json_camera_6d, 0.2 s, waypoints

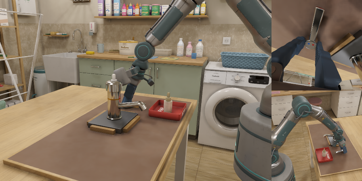R -46 59 978, -34 89 31, -20 25 -95, 37. Camera 354, 1 -96 -26
{"arm": {"position": [-0.046, 0.059, 0.978], "rotation": [0.919, 0.383, -0.095, -0.204, 0.253, -0.946], "gripper": 0.037}}

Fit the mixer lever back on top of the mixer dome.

{"arm": {"position": [-0.046, 0.058, 0.978], "rotation": [0.917, 0.388, -0.092, -0.203, 0.253, -0.946], "gripper": 0.000}}
